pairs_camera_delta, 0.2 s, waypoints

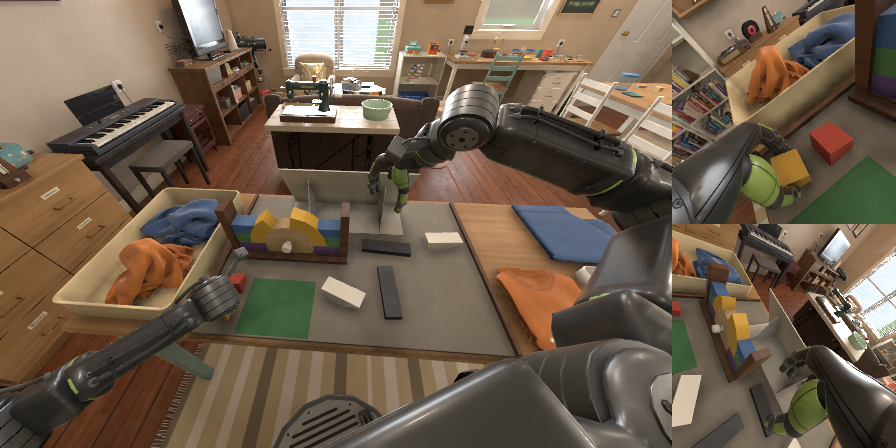R 112 -59 498, 0 71 70, -50 -60 62, 63, tips 15 8 124, 24 85 126, 6 86 126, -10 40 66, -21 40 59. L -306 217 590, 4 58 81, 97 18 -17, 43, tips 15 -14 125, 24 -73 126, 6 -72 126, -10 -40 66, -21 -39 60. Base. Head -20 45. Camera 1388, 0 -71 -71

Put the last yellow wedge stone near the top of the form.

R: position x=+0 y=+0 z=+0 grip=+1 thumb thumb_x=-1 thumb_y=-1 thumb_z=+0 index index_x=+0 index_y=+0 index_z=+0 middle middle_x=+0 middle_y=+0 middle_z=+0 little little_x=+0 little_y=+1 little_z=+0 | L: position x=+0 y=+0 z=+0 grip=-15 thumb thumb_x=+0 thumb_y=-3 thumb_z=+0 index index_x=+0 index_y=+1 index_z=+0 middle middle_x=+0 middle_y=+2 middle_z=-1 ring ring_x=+0 ring_y=+0 ring_z=+0 little little_x=+0 little_y=+0 little_z=+0 | base forward=+0 left=+0 turn_left=+0.0
